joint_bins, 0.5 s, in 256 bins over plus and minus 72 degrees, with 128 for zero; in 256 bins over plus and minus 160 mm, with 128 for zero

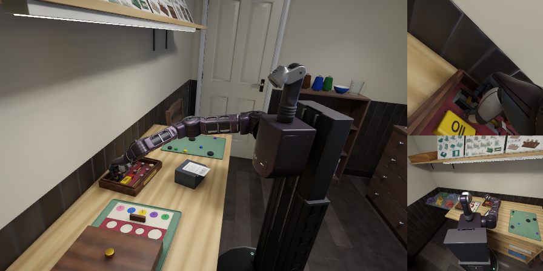R joints 80 24 -96 52 44 -58 77, 706 -210 30, 11 -6 -99, 86 -49 13, 21, tips 13 16 104, 12 62 105, 5 37 53, -9 36 47, -18 35 43. Torso joints 652. Base. Camera 566 743 669, -24 -88 -41, -97 22 8

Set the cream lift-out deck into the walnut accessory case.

129 129 128 129 128 127 128 75 128 128 128 128 128 128 128 128 129 128 128 129 128 128 129 128 128 128 128
